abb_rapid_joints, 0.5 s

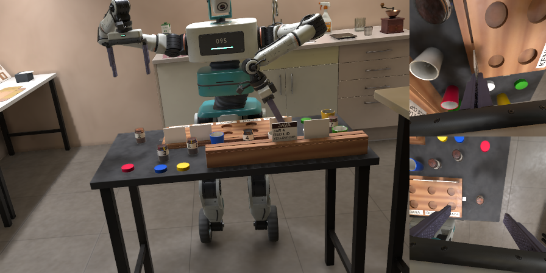R joints 126 64 -96 99 110 -114 38, 401 -360 320, 0 0 -100, 0 -100 0, 128. L joints 105 30 -118 107 92 -91 -12, 415 234 76, -4 42 -91, -100 -8 0, 3. Torso joints 358. Base. Camera 1987 126 642, -92 -12 -36, -9 99 -10
T_ROB_R: MoveAbsJ [126.1,64.2,-95.7,98.5,110.4,-113.8,37.8], vmax, fine, tool0;
T_ROB_R: g_MoveTo 128.0;
T_ROB_L: MoveAbsJ [105.1,30.1,-118.3,106.9,91.7,-91.4,-12.2], vmax, fine, tool0;
T_ROB_L: g_MoveTo 2.8;
Set_torso [358.0];
Set_base [0.0,0.0,0.0];

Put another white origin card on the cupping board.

T_ROB_L: g_MoveTo 17.8;
Set_base [-0.1,0.0,0.0];
